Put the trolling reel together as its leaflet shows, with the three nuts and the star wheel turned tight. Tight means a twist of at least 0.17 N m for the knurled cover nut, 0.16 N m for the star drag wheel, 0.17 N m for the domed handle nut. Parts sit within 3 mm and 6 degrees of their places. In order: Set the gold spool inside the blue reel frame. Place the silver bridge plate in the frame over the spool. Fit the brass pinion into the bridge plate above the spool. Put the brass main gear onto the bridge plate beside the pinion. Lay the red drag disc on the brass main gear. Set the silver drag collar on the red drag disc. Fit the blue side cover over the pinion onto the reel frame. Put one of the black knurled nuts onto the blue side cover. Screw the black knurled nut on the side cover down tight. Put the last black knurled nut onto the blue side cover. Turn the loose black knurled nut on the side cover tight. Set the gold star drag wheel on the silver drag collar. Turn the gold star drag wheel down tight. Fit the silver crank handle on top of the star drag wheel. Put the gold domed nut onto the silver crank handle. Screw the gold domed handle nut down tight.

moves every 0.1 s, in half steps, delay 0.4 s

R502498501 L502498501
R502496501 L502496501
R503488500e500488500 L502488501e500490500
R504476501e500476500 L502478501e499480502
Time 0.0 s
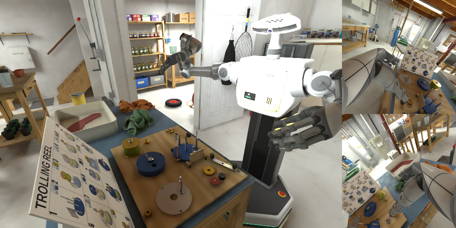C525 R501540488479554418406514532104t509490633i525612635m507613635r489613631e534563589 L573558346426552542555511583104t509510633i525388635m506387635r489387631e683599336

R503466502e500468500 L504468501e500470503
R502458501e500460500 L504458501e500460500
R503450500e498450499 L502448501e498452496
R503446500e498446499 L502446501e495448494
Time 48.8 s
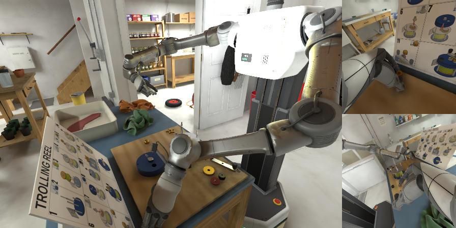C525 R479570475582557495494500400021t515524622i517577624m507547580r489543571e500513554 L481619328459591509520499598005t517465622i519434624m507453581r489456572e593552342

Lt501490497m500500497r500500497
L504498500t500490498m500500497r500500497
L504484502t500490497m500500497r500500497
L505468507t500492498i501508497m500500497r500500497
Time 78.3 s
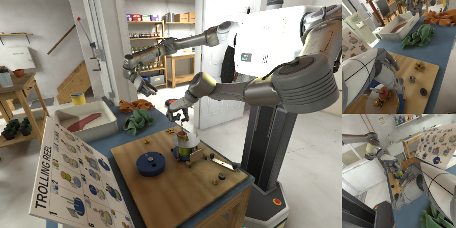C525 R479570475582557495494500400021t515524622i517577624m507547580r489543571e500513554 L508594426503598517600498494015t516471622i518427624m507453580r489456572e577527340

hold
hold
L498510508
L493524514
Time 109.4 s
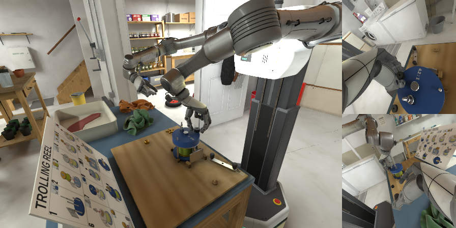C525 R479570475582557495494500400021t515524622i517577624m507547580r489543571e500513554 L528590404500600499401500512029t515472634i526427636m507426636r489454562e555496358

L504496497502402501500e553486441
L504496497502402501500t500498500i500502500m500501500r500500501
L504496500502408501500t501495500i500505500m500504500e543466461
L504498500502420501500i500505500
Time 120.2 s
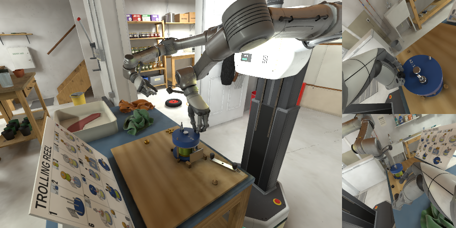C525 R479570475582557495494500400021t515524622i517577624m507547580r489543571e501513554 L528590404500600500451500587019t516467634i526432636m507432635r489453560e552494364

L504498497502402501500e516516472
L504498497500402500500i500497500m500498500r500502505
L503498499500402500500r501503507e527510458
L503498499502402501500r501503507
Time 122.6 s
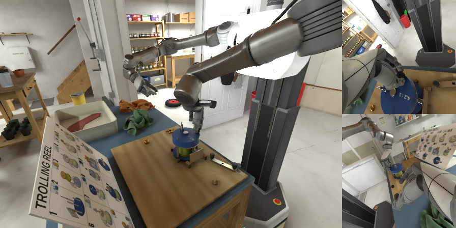C525 R479570475582557495494500400021t515524622i517577624m507547580r489543571e501513555 L528590404499600500459500409018t516467634i525432635m507432635r489456567e573495336

L502500501497596501500t500489497m500504499r500499497e453496564
L503500499497596501500t500490497i499506498
L503498499497596501500t500490497r500499499
L503500499497596501500t500490497r500499499e475490541
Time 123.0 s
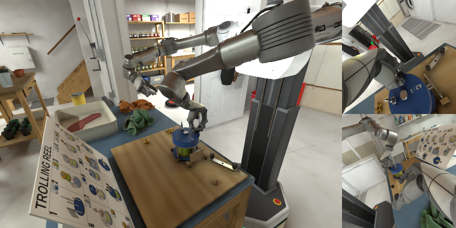C525 R479570475582557495494500400021t515524622i517577624m507547580r489543571e501513555 L528590404500600501409501458018t516467634i525433636m507433635r489456564e562499348

L503500499499596502500t500490497
L503498499499594502500t500492498i499504499m500503499
L504498502499578502500t500497500i500502500m500501500e489484519
L502498501499554502500t500501500i500499500m500499500r500501501
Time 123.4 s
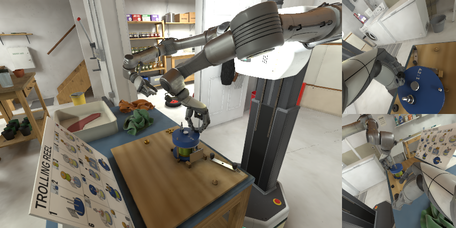C525 R479570475582557495494500400021t515524622i517577624m507547580r489543571e501513555 L528590404501600501404500529017t516467634i526433636m507433635r489454561e555498359

L503500499499516502500
L503500499499478502500t500501500m500499500
L503500499500442500500t500501500i500499500m500499500
L503498499500414500500t500503500i500497500m500497500
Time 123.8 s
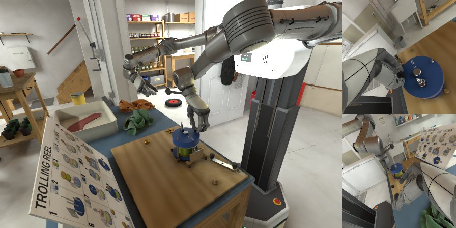C525 R479570475582557495494500400021t515524622i517577624m507547580r489543571e501513554 L528590404501600500444500583018t516467634i526433636m507433635r489454560e552494363

L503498499500404500500t499503500i500496500m500497500e512522479
L502498496502402501500e514514476
L504500497502402501500i500497500m500498500r500501504
L504498497500402500500r500501506
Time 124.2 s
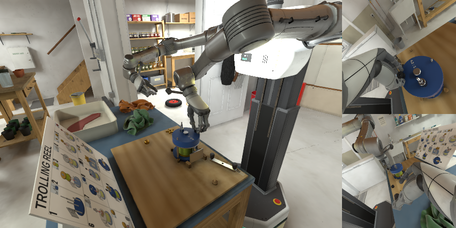C525 R479570475582557495494500400021t515524622i517577624m507547580r489543571e501513554 L528590404500600500435500576021t515469634i526432636m507431635r489455561e552495363

L504498497500402500500r500502507e532506453
L503498499502400501500r500501506
L503498499502400501500e550502438
L504498497502402501500r500500503e555496438
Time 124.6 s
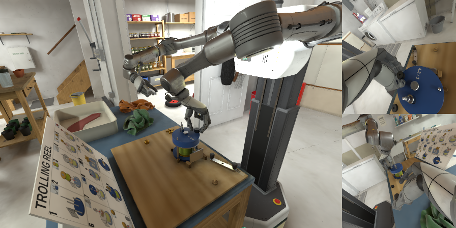C525 R479570475582557495494500400021t515524622i517577624m507547580r489543571e501513554 L527590404500600500401500512027t515471634i526428636m507428635r489455562e556498357

L505498498502402501500e558490440
L505498498502404501500t500499500i500503500m500502500e556480445
L505498498502410501500t501495500i500506500m500505500
L504498500503422504500i500506500m500505500e540466468
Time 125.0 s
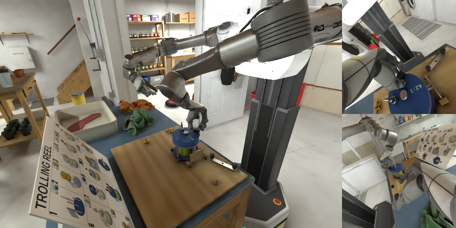C525 R479570475582557495494500400021t515524622i517577624m507547580r489543571e501513555 L527590404500600499419499441029t515472634i526426636m507427635r489457570e564499345

L503498499503454504500i500506500m500505500
L504498500t500501500i500502500m500501500
Lt500497499i499503499m500502499r500500499
Lt501491498i499504498m500504498r500500497
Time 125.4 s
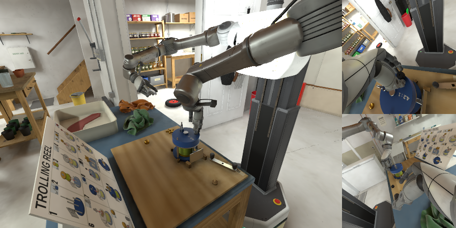C525 R479570475582557495494500400021t515524622i517577624m507547580r489543571e501513555 L528590404501600499478499402025t515470634i526429636m507429635r489457571e576494333

L503498499500506500500t501488497i499505498m500505498
L503498499500532500500t501489497r500500497
L503498499500562500500t501489497i499507498m499506498r500500497e470540521
L503498499500582500500t500490497r500500497
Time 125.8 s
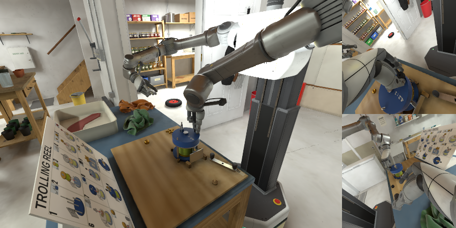C525 R479570475582557495494500400021t515524622i517577624m507547580r489543571e501514555 L528590404500600500498500400020t515469634i526433636m507432636r489457571e579490331

L502498501500590500500t500490497r500500497e444530551
L502498501500594500500t500490497r500499497
L502498501497596501500t500490497r500499497e440510564
L502498501497596501500t500490497r500499497
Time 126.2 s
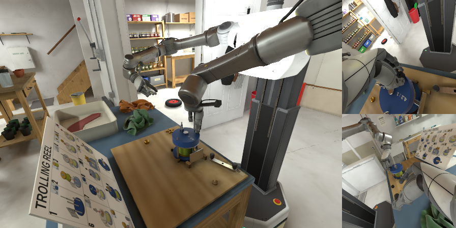C525 R479570475582557495494500400021t515524622i517577624m507547580r489543571e501513555 L528590403500600500475500403017t516466634i526433635m507432635r489457567e576494333

L502498501498596499500t500490497e447502568
L502498501498596499500t500489497m500504498r500499498
L502498501497596501500t500489497
L503496499496596503500t500489497r500498499e471492546
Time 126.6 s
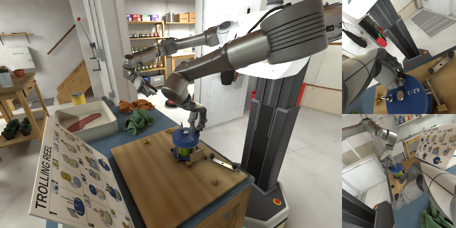C525 R479570475582557495494500400021t515524622i517577624m507547580r489543571e501513555 L528590404500600501418500443017t516467634i526433635m506433635r489456563e565499344

L503496499499596502500t500489497
L503498499499596502500t500489497e480480532
Re494502490 L504498502499594502500t500492498i499504499m500503499
L504496502497578501500t500497500i500501500m500501500
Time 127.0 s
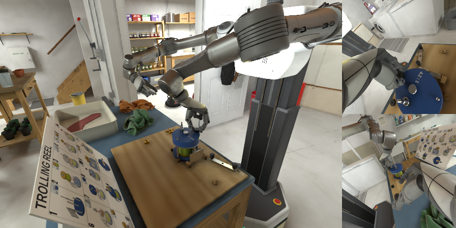C525 R479570475582557495494500400021t515524622i517577624m507547580r489543571e501513555 L528590404501600501401501512017t516467634i526434635m506433635r489455561e556500356

L503498499499554502500t500501500i500499500m500499500
L503498499499516502500
L503498499499478502500t500501500m500499500
L503498499499442502500i500499500m500499500
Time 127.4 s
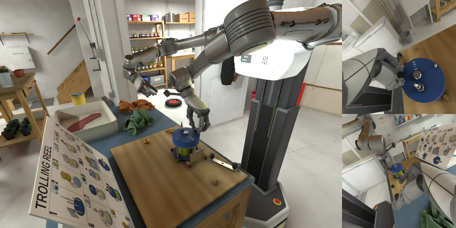C525 R479570475582557495494500400021t515524622i517577624m507547580r489543571e500513555 L528590404501600501433500575017t516467634i526433635m506433635r489453560e552495363

L502498496500414500500t500503500i500497500m500497500
L502500496500404500500m500497500
L504500497502402501500e514518476
L504498500502402501500i500497500m500498500r500502504
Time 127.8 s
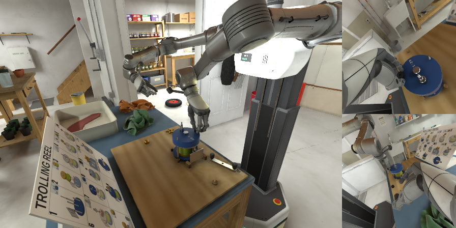C525 R479570475582557495494500400021t515524622i517577624m507547580r489543571e500512554 L528590404500600500446500584021t515469634i526432636m506432635r489453560e552494364

L503496499502402501500r500501506
L504498497502402501500r500501506e535512450
L504500497502402501500r500501506e538504450
L504500497502402501500r500502505
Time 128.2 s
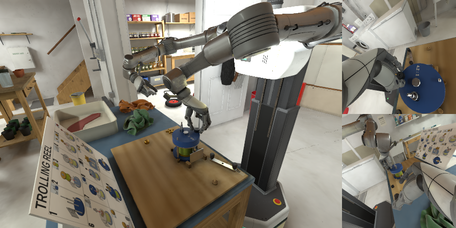C525 R479570475582557495494500400021t515524622i517577624m507547580r489543571e500512554 L528590404500600500405500530026t515471634i526429636m506429635r489453560e554498359

L504498497502402501500e555494438
L504498497502400501500
Re497506492 L504498500502402501500t500499500i500502500m501502500r500500501e558480446
L504498500502410501500t501496500i500506500m501505500
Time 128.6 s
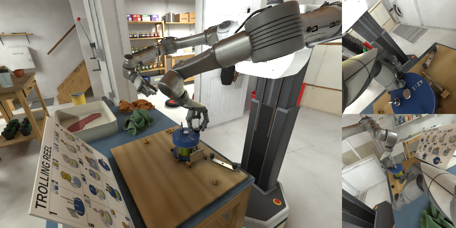C525 R479570475582557495494500400021t515524622i517577624m507547580r489543571e500512554 L528590404500600499414499449028t515471634i526427636m506427635r489456568e565499344

L504498500502424501500e536468471
L504498500504454502500t501496500i500506500m500505500
Lt500497501m499500500
Lt500501500i499502499m500501499
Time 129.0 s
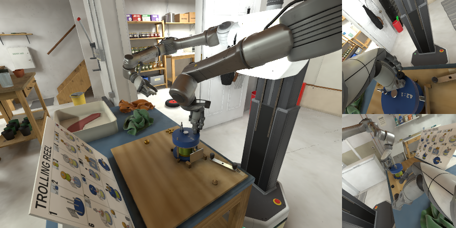C525 R479570475582557495494500400021t515524622i517577624m507547580r489543571e500513554 L528590403501600499463499407028t515471634i526427636m506428635r489457571e574496335

Lt500496499i499503499m500503499r500500499
L503498499499500502500t500493497i499505498m500505498r500500497
Lt500494498i499504499m500504499
L503498499500516500500t500494499i499505499r500500497
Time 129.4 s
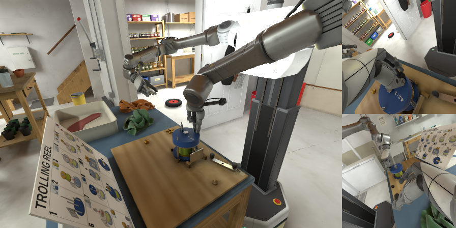C525 R479570475582557495494500400021t515524622i517577624m507547580r489543571e500512554 L528590404501600500499500400020t515468634i526433636m507431636r489457571e579491331

L503500499500546500500t500493498m500504498r500500497e477534515
L501500498500572500500t500494499m500504499r500500497
L501498498500588500500t500493498i499505498r500500497e450536543
L503498499500596500500t500492498i499506498m499505498r500499497
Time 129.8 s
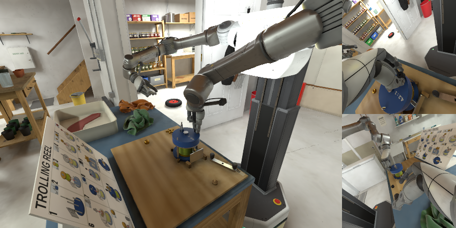C525 R479570475582557495494500400021t515524622i517577624m507547580r489543571e500512554 L528590404500600500499500400018t516467634i526433636m507432635r489457569e579491331

L503498499498598499500t500491498m499506498r500499497e438516563
L503498499497596501500t500491497r500499497
L502498501497596501500t500491497m500505498e446502565
L502498501498598499500t500491497r500499498
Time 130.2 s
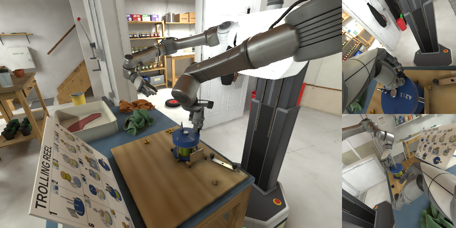C525 R479570475582557495494500400021t515524622i517577624m507547580r489543571e500513554 L528590404500600501452500412018t516467634i526433636m507432636r489457565e573498336

L502498501498598499500t500491497e458494559
L503498499497596501500t500490497r500498499
L503498499497596501500t500491498
L503498499497598501500t500490498e476486540
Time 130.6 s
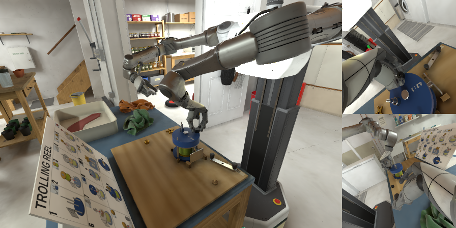C525 R479570475582557495494500400021t515524622i517577624m507547580r489543571e500513554 L528590404500600501406500466018t516467634i526433635m506433635r489455562e561500349

L503498499499598502500t500490498
L504498502499586502500t500495498i500502499m500502499
L504498500499566502500t500500499i500499500m500500501
L504498500500536500500m500499500
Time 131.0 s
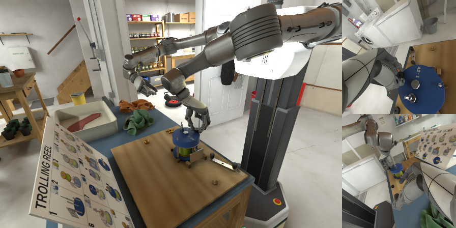C525 R479570475582557495494500400021t515524622i517577624m507547580r489543571e500513554 L527590404500600501408500538018t516467633i526434635m506433635r489453560e555499359

L503498499500498500500t500501500i500499500m500499500
L503498499500458500500i500499500m500498499
L503498499499424502500t500501500i500499500m500498500e501512498
L503498499500408500500t500502500i500497500m500497500
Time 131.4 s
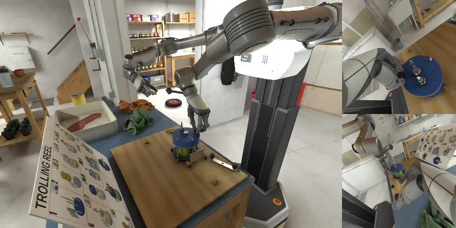C525 R479570475582557495494500400021t515524622i517577624m507547580r489543571e500513554 L528590404500600500449500586019t516468633i526433635m506432635r489453560e552496362

L501498498500402500500
L504498497500400500500i500497500m500498500r500501502e519516469
L504498497500400500500i500497500m500498500r500502505
L504498497502400501500t500501501r500501506e532508453
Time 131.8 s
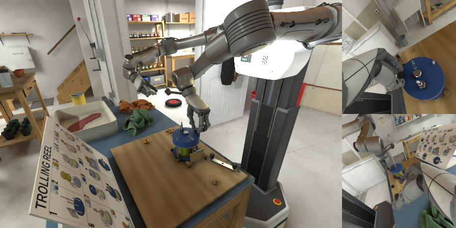C525 R479570475582557495494500400021t515524622i517577624m507547580r489543571e500513555 L528590404500600500428500570022t515469633i526432635m506431635r489453560e553497362

L504500497502400501500r500501506
L504498497502400501500r500501505e547502441
L504498497502402501500r500502504
L504498497502402501500r500501503e556492440
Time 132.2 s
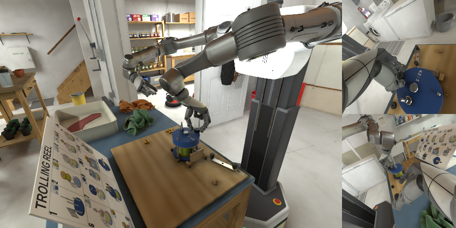C525 R479570475582557495494500400021t515524622i517577624m507547580r489543571e500512554 L527590404500600499400500503027t515471633i526428635m506428635r489454562e557500355

L505498498502400501500
L504498500502404501500t501496500i500504500m501503500r500500501e557480448
L504498500504414502500t501494500i500505500m501504500e545470462
L503496499504438502500i500505500m500505500
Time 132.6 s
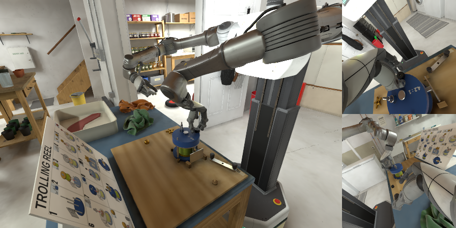C525 R479570475582557495494500400021t515524622i517577624m507547580r489543571e500513554 L528590404500600499425499434029t515472634i526427635m506427635r489456569e567499343

L504498500502472501500t501495500i499505500m500505500
Lt500498499i499501499m500501499
L503498499t500493498i499502499m500502499r500500499
L503498499502500501500t501489496i499504498m500504498r500500497
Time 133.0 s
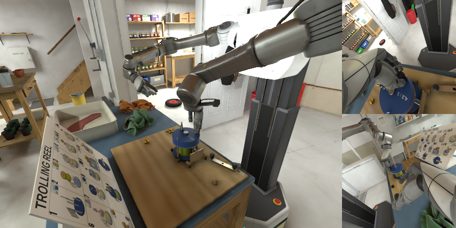C525 R479570475582557495494500400021t515524622i517577624m507547580r489543571e500513554 L528590403501600499486499401023t515469634i526430635m507429635r489457571e578493332

Lt501489497
L503498499499516502500t501489497i499506499m500505498r500500497
L502498501499546502500t500490497r500500497
L502498501500570500500t500490497r500500497e462536528
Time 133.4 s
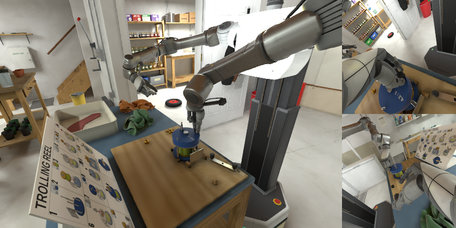C525 R479570475582557495494500400021t515524622i517577624m507547580r489543571e500513554 L528590404501600500498500400020t516467634i526431635m507430635r489457571e579491331

L502500501500586500500t500490497r500500497
L502498501498594499500t500490497r500499497e439526557
L502498501498596499500t500490497r500499497
L502500501498596499500t500490497r500499497e437514569
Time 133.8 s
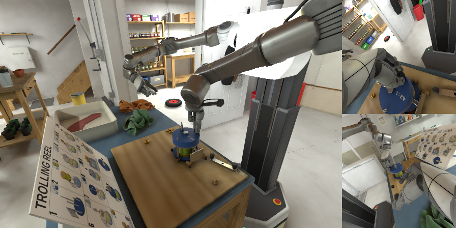C525 R479570475582557495494500400021t515524622i517577624m507547580r489543571e500513554 L528590403500600500482500402018t516466634i525432635m507431635r489456567e578495332

L502498501498596499500t500490497r500499498
L502498501498596499500t500489497i500504498r500499498e451498563
L503498499497596501500t500489497r500499499
L504498500497596501500t500489498r500499499e466496550
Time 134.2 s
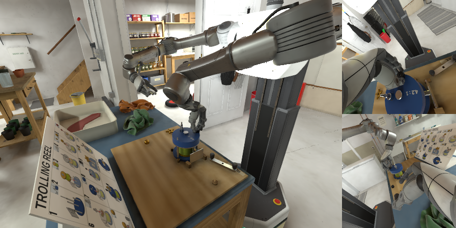C525 R479570475582557495494500400021t515524622i517577624m507547580r489543571e500512554 L528590403500600500424500435018t516466634i525432636m507431635r489456563e567500342

L504498500498596499500t500490497e471492546
L503498499497596501500t500489497i499504499
L504498500499596502500t500489497e481486529
Re495504491 L504498500499586502500t500495499i500502500m500502500
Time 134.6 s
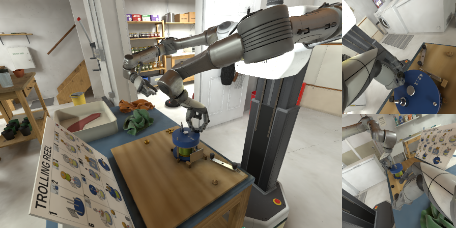C525 R479570475582557495494500400021t515524622i517577624m507547580r489543571e500513554 L527590404500600501400500501018t516466634i526432635m507431635r489454561e557500354

L504498500498568499500t500500501i501500500m500501500
L504498500498536499500t500501500i500499500m500499500
L505500498499496502500
L501500498499456502500t500500499i499499500m500498500
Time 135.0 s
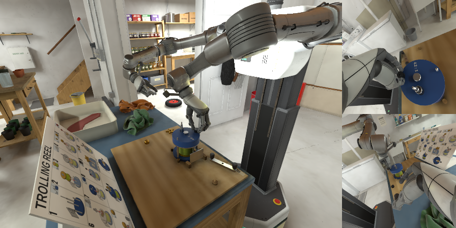C525 R479570475582557495494500400021t515524622i517577624m507547580r489543571e500513555 L527590404500600501426499567018t516466634i526433635m507431635r489454560e553498361

L501500498500422500500t500500499i500498500m500498500
L502498496500404500500t500502500i500497500m500497500
L504498497502398501500m500498500r500500501e519518471
Re497506492 L504498497502398501500t499503500i500499500m500499500r500501502
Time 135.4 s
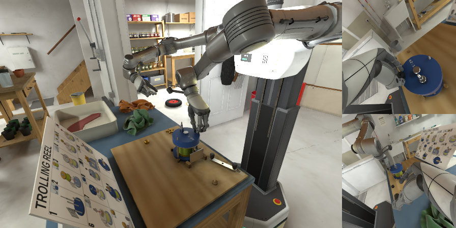C525 R479570475582557495494500400021t515524622i517577624m507547580r489543571e500513554 L528590404500600500447500585021t515469635i526432635m507431635r489454560e552495363

L504498497500398500500i500499500r500502505e526512460
L503498499500396500500r500501506
L503496499502396501500i500499500m500499500r500501506e544504441
L504500497502398501500t501496500i500502500m500503500r500501507
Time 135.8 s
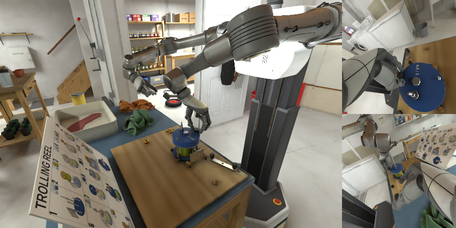C525 R479570475582557495494500400021t515524622i517577624m507547580r489543571e500512554 L527590404500600500406500533025t515470634i526429635m507428635r489454560e555499359

L504498497502404501500i500504500m500504500e554494440
L505496498502428501500t501496500
L503496499502466501500t501496500i500504500m500505500
Li500504500m499500500
